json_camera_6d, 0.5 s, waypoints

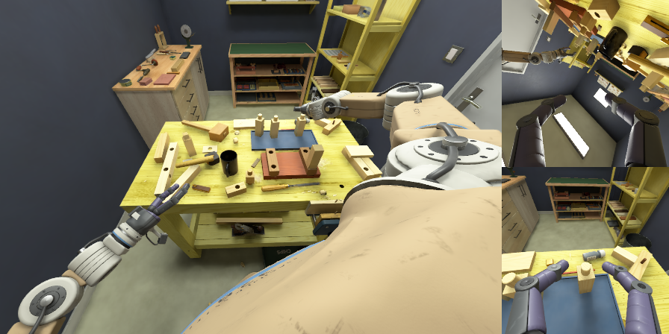R 273 -286 837, 8 -31 95, 100 7 -6, 52, tips 0 -34 146, 0 34 146. L -212 62 499, 53 -63 57, -69 7 72, 60, tips 0 38 146, 0 -38 146. Base. Head -40 48. Camera 1514, 0 -67 -74
{"right": {"position": [0.273, -0.286, 0.837], "rotation": [0.047, -0.948, -0.316, 0.996, 0.070, -0.061], "gripper": 0.052, "thumb": [0.000, -0.034, 0.146], "index": [0.000, 0.034, 0.146]}, "left": {"position": [-0.212, 0.062, 0.499], "rotation": [0.497, 0.772, 0.396, -0.687, 0.071, 0.723], "gripper": 0.060, "thumb": [0.000, 0.038, 0.146], "index": [0.000, -0.038, 0.146]}, "base": [0.000, 0.000, 0.000], "head": [-0.697, 0.836]}

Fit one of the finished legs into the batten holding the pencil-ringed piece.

{"right": {"position": [0.274, -0.275, 0.862], "rotation": [0.047, -0.948, -0.316, 0.996, 0.070, -0.060], "gripper": 0.044, "thumb": [0.000, -0.029, 0.146], "index": [0.000, 0.030, 0.147]}, "left": {"position": [-0.212, 0.062, 0.499], "rotation": [0.497, 0.772, 0.395, -0.686, 0.071, 0.724], "gripper": 0.060, "thumb": [0.000, 0.038, 0.146], "index": [0.000, -0.038, 0.146]}, "base": [0.000, 0.000, 0.000], "head": [-0.696, 0.836]}
